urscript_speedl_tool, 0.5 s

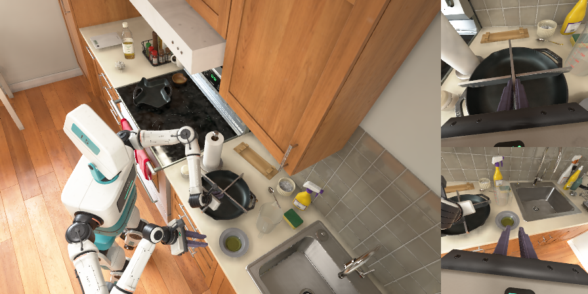R 69 1245 476, 75 64 16, 22 0 -98, 23. L 157 1387 780, 48 70 53, 74 0 -67, 7. Base. Camera 1473, 9 78 62, 99 -11 0

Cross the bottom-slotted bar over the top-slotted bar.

speedl(in_tool([0.000, 0.000, 0.000, 0.00, 0.00, 0.00]), a=5) # right
rq_move(209) # right
speedl(in_tool([-0.008, 0.001, 0.008, 0.00, 0.00, 0.00]), a=5) # left
rq_move(255) # left
set_base([0.000, 0.000, 0.000])
